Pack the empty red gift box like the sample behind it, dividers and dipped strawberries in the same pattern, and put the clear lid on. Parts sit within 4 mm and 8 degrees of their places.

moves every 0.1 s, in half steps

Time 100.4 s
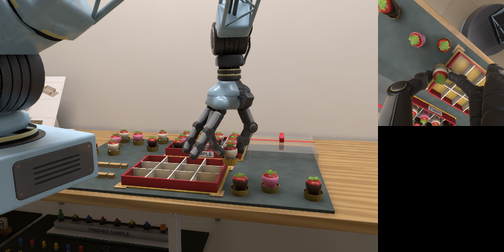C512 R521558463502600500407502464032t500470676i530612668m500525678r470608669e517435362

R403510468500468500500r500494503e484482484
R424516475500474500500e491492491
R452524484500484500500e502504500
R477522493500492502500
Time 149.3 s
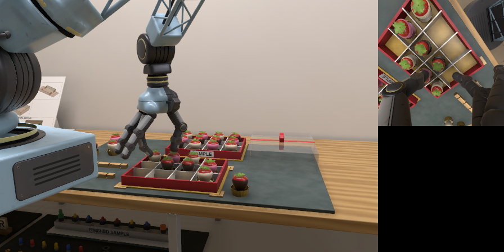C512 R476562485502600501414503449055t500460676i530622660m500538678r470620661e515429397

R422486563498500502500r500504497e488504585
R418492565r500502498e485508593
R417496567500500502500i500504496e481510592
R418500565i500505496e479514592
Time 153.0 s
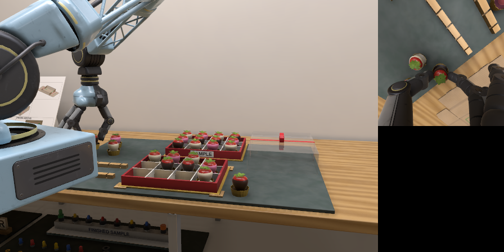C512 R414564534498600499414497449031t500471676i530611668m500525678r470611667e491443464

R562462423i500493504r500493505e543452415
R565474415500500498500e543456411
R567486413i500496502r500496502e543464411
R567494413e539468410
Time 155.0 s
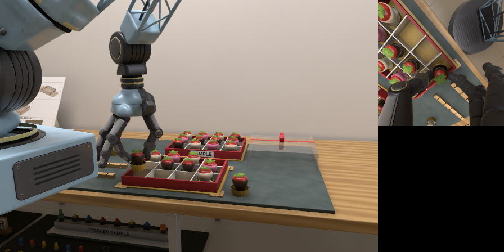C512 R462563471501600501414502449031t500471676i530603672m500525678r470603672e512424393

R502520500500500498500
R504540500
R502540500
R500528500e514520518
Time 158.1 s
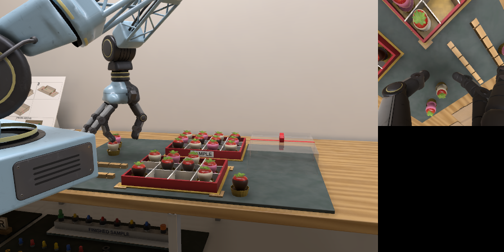C512 R442561524500600499414499449055t500460676i530624657m500538678r470625657e506440444

R459500604
R457500606502500500500e462540580
R459502604e462548580
R461506602500500502500
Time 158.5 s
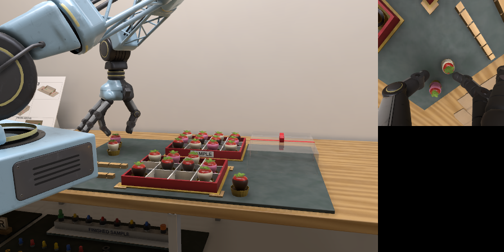C512 R433562547499600498414498449055t500460676i530624657m500538678r470625657e498449462

R462508596
R469514575
R480518550
R493512523
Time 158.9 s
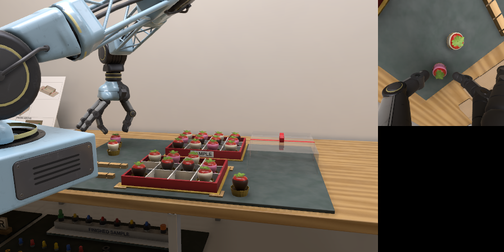C512 R426565563498600497414497450055t500460676i530624657m500538678r470625657e489457475

hold
hold
hold
hold
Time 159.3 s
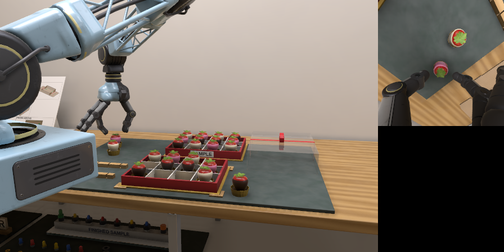C512 R426565564498600498414497449055t500460676i530624657m500538678r470625657e489457475

R500514500t500502500m500498500
R502530498502498502500t500505500m500495500e508518503
R500536498m500495500e509524505
R502530498t500505500m500495500e505520507
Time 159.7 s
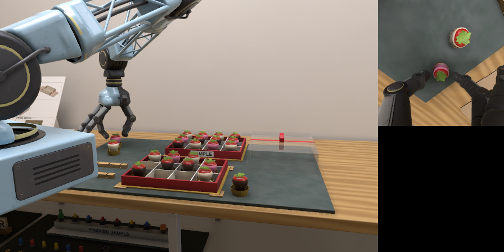C512 R427570564497600499414497449048t500464676i530624657m500534678r470625657e490460476

R500516500t500505500m500495500e499510506
Rt500505500m500495500e500504502
Rt500505500m500495500
Rt500505500m500495500
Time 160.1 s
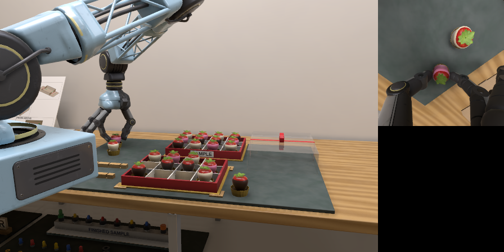C512 R427572564497600499414497449037t500469676i530624657m500529678r470625657e490461476

Rt500505500m500495500
Rt500501499m500497499
Rt500504499i500495504m500493498r500495505
Ri500493506r500493506
R500496498t500505499i500492506m500493498r500493506
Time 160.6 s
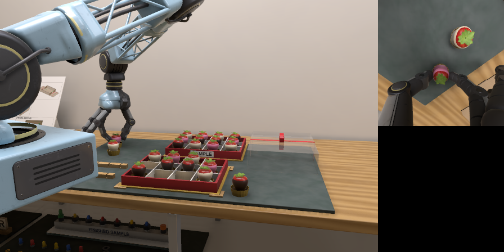C512 R427572564497600499414497449033t500471676i530621660m500527678r470621660e490461476

R502476496i500492506m500493498r500492506
R505454489i500492506r500492506
R516442468500500498500i500492505r500492506e516458464
R529440443i500492505r500493505e531452445
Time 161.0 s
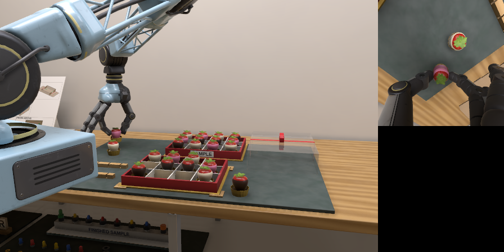C512 R428564561498600499414498449032t500471676i530611667m500526678r470612667e492455472

R541452424i500492505r500496503
R547468415500500500500
R547484411e542458422
R547492409500500498500r500501499e542464420
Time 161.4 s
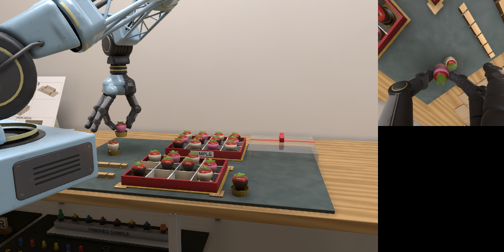C512 R437557544498600500414499449032t500471676i530603672m500526678r470608670e500444456

R548496407e538468420
R548500407e534470421
R548502407r500499501e532472419
R547502409e528472417
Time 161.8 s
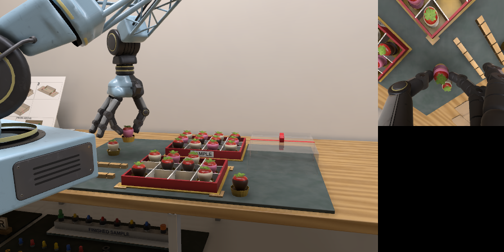C512 R447557524499600501414500449032t500471676i530603672m500526678r470609669e507437438

R547502409500500498500e524474414
R547504409r500502498e522476414
R548504407r500504497e521478412
R547506409r500502498e517480411
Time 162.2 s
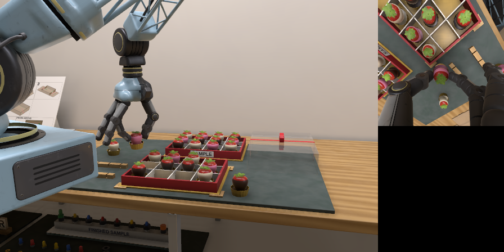C512 R457558504500600502414501448032t500471676i530603672m500526678r470609669e512432418

R545510413498502498500r500498501e514484415
R542514420
R529520443r500495503
R516524468
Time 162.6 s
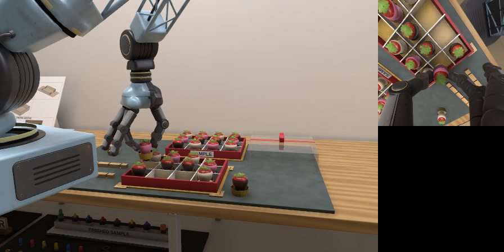C512 R465561487501600501414502449032t500471676i530603672m500526678r470607670e514429403

R505516489500500500500
R502506496
Rr500498501
hold
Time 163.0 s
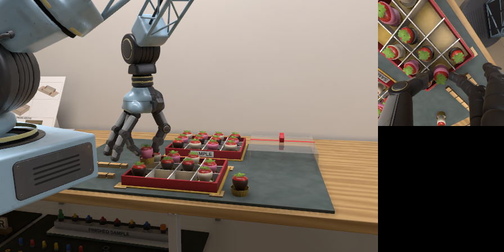C512 R466563485501600502414502449032t500471676i530603672m500526678r470604672e515429402

hold
hold
R500520500
R502540500498500500500
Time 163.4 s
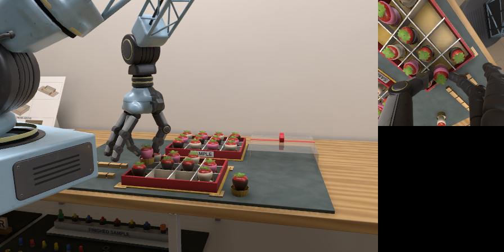C512 R466564486501600501414502449032t500471676i530603672m500526678r470603672e515430403

R502542502
R500528502e512520516
R498512500e507512505
hold
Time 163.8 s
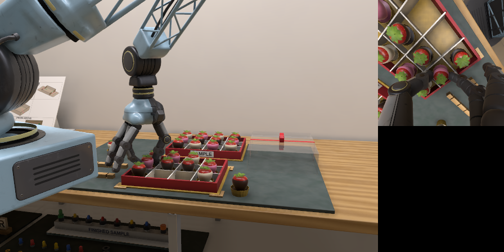C512 R466571486501600501414501449032t500471676i530603672m500526678r470603672e517434407

hold
hold
R500502498t500503499m500495499
Rt500501500m500498500
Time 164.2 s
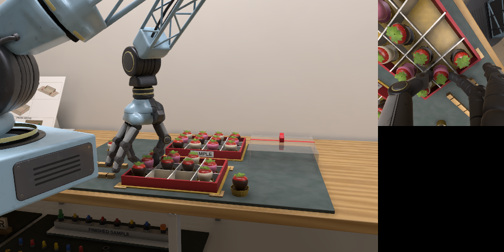C512 R466571486502600501414502449032t500471676i530603672m500526678r470603672e517434407

R500502500t500499500m500501500
hold
Rt500499500m500501500
Rt500499500m500501500
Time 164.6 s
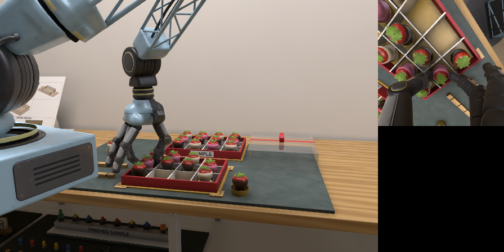C512 R466571486502600501414502449035t500470676i530603672m500528678r470603672e517434407

R500496500t500497500m500503500
R500488500t500492500i500507496m500507500r500507496
R500474500t500489500i500514491m500509500r500514491
R498462504t500492500i500516489r500516489
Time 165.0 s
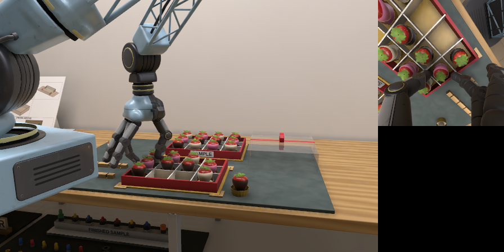C512 R466568486502600501414502449050t500462676i530612667m500535678r470613667e516433406

R483458524i500513490r500513490
R466464548500500502500t500499500i500509493r500508493e489496537
R453476569r500505496e490510567
R446488580498500502500i500503498r500503497e485516587
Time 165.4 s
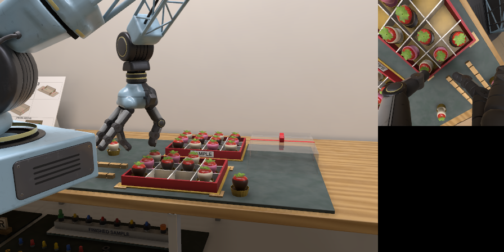C512 R459561497501600500414501449055t500460676i530624658m500538678r470624658e514431412

R441494586e481520594
R439498587500500502500e479524592
R442502584500500502500i500502498r500505496e477526590
R442504584r500505496e473528589
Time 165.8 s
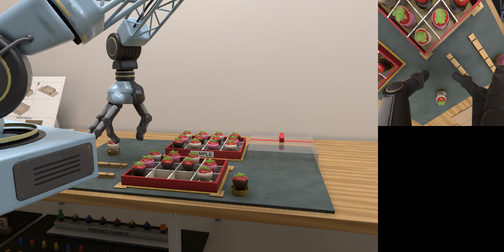C512 R446561515499600499414499449055t500460676i530623659m500538678r470622660e509436432

R440504583500500502500e471530587
R442506584e468532585
R444510580e466532579
R449512574502500502500
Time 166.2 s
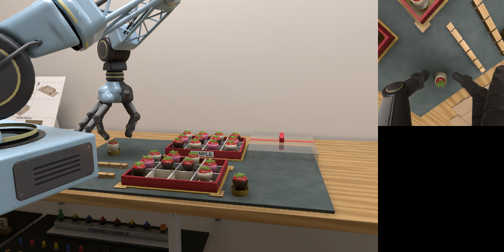C512 R434562533498600498414498449055t500460676i530623659m500538678r470625657e502443451

R461514558
R476518535
R488512517
hold
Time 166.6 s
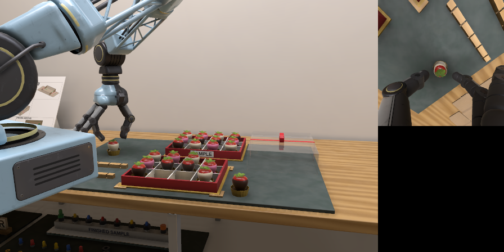C512 R429565540498600498414497449055t500460676i530623659m500538678r470625657e498448460

R502498500500500500500
hold
hold
hold
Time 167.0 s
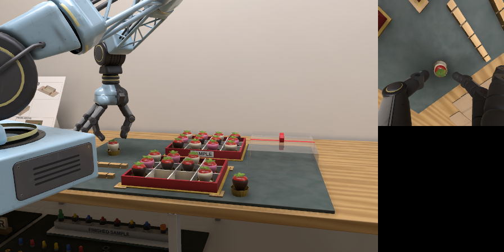C512 R429565540497600498414497449055t500460676i530623659m500538678r470625657e498448460

R500516498t500502500i500502498m500498500
R500532498t500505500m500494500
R500536498t500505500
R500528498t500506500m500494500e507520507
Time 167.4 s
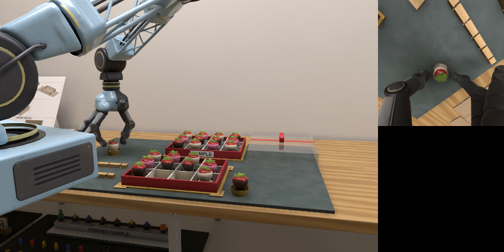C512 R429571540498600498414497449046t500464676i530622659m500533678r470625657e498450462

R500516500t500506500m500494500e508514503
R500506500t500506500m500494500
Rt500506500m500494500
Rt500506500m500494500
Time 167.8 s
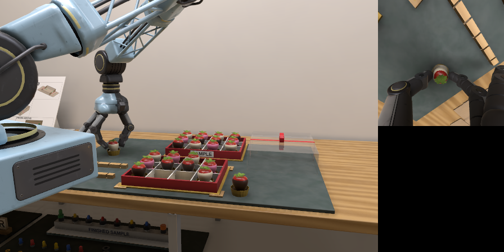C512 R429572540498600498414497449034t500470676i530622659m500527679r470625657e499452463

Rt500502499m500497499
Rt500504498i500500499m500493497r500497502
Ri500496503m500492497r500493506
Rt500505499i500494505m500492498r500493506
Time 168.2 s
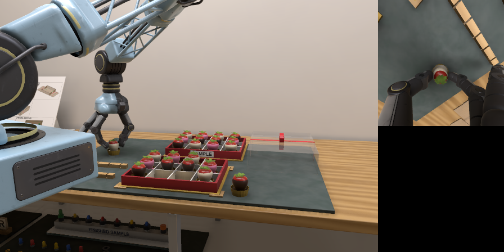C512 R429572540498600498414497449032t500470676i530616664m500526678r470621660e499452462

Ri500496503r500492506
R500494498i500498501r500492506
R503474494r500492506
R510454487i500501499r500492505
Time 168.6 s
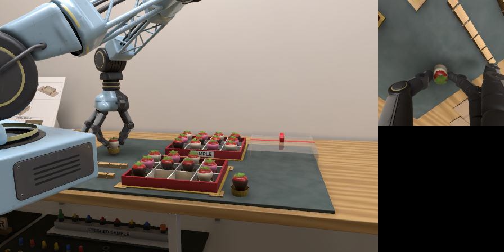C512 R430569539498600498414497449031t500471676i530608670m500525678r470611668e499450461

R525444463502500500500
R541446441e531454425
R551456426r500496502e536458416
R556470418500500498500e535462412
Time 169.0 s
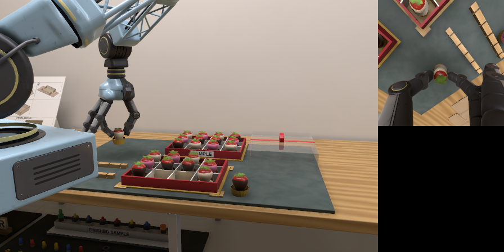C512 R439559526498600500414498449031t500471676i530608670m500525678r470605671e504440447

R557480414
R557486414
R559490414498500498500e525472408
R557494414
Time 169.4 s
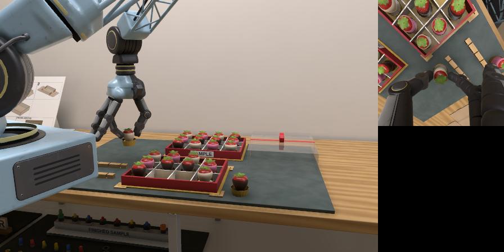C512 R451556507500600500414500449031t500471676i530608670m500525678r470603672e509433427

R557494412
R557494414500500500500e516478399
R559494414500500498500e514482397
R559498414e510486398
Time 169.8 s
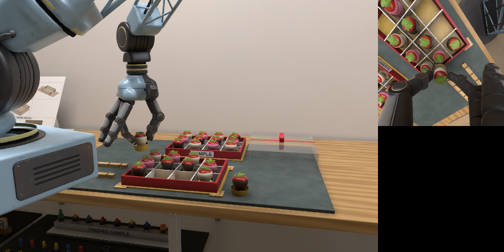C512 R463555489501600501414501449031t500471676i530608670m500525678r470603672e513428405

R557502414e506488398
R555506416500500498500e502492402
R552516420
R547528431
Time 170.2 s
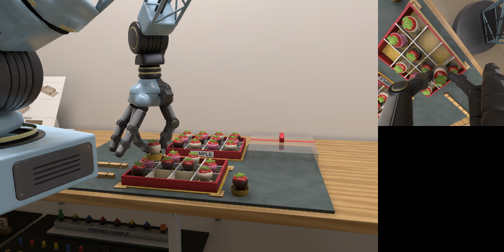C512 R474557471501600501414502449031t500471676i530608670m500525678r470603672e513426383

R530536455
R513534479
R503520494
R500506500
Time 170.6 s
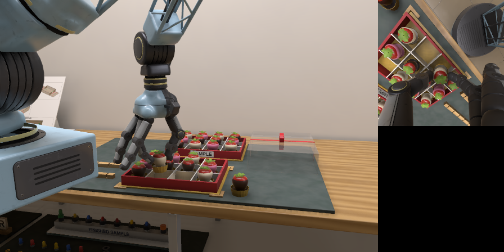C512 R477563467501600501414502449031t500471676i530608670m500525678r470603672e515428379

hold
hold
hold
R502522500500500498500e510512515
R502542500e517522528
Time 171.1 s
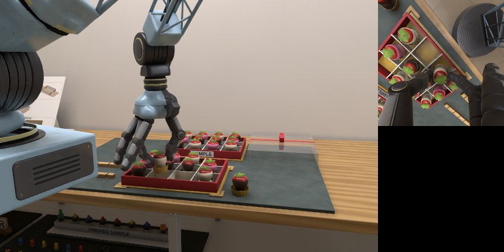C512 R477565466502600501414502449031t500471676i530608670m500525678r470603672e515429380

R500540500498500498500e517522526
R500526500e510514517
R500512500e505506509
R500504500e502500502
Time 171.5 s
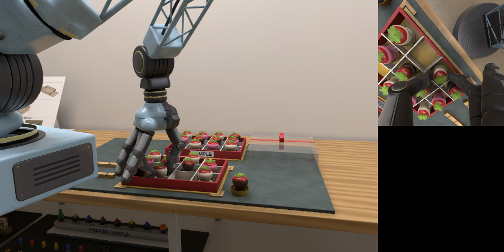C512 R478571467503600500414503449031t500471676i530608670m500525678r470603672e518432385

hold
hold
Rt500504499i500504497m500495499
R500502500t500501500i500501499m500498500
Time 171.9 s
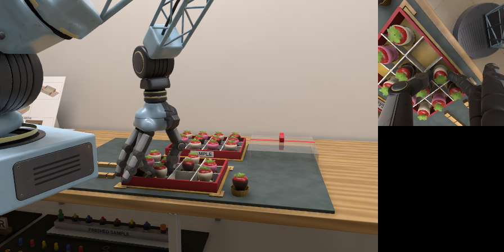C512 R477571467503600500414503449031t500471676i530608670m500525678r470603672e518432385

Rt500499500i500501500m500501500
hold
Rt500499500m500501500
Rt500499500i500501500m500501500
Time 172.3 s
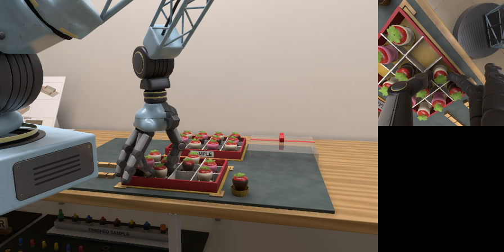C512 R477572466503600500414503449034t500470676i530607670m500527678r470603672e518432385

R500496500t500496500i500498501m500503500
R500490500t500492500i500505496m500508500r500507496
R500474500t500488500i500511492m500510500r500513492
R492460503t500492500i500512491r500516489
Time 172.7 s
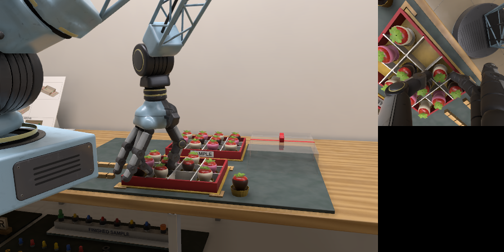C512 R477569466503600500414503449048t500463676i530608670m500534678r470610668e517431383

R461462507500500502500t500496500i500516488r500513490
R428474513r500509493e486482535
R407484517500500502500i500508494e487486561
R395490516r500502498e483486576
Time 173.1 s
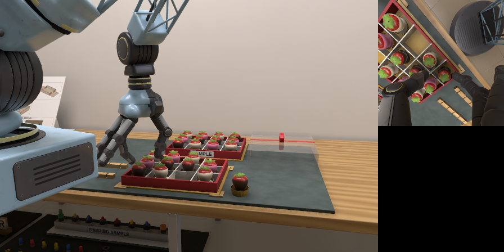C512 R464563469502600500414502449055t500459676i530623658m500538678r470624658e513426390

R391494517500500504500r500501499e477490588
R391498519r500501499e477492592
R393498519498500504500i500501499e474496596
R393498517e470498597
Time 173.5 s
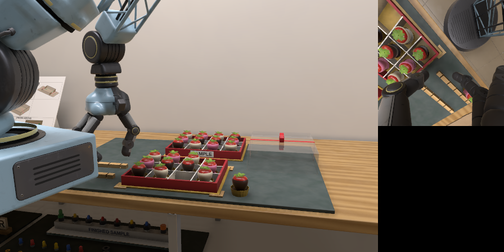C512 R441562473501600499414501449055t500459676i530623658m500538678r470625657e507423410

R395500518e464498598
R397502518500500504500i500502498e460502596
R399506518e458506596
R403508516500500504500
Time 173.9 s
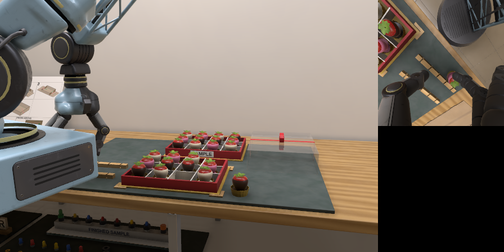C512 R419562477500600499414499450055t500459676i530623659m500538678r470625657e498423432

R422512513
R447516508
R475512503500498504500
R492504501
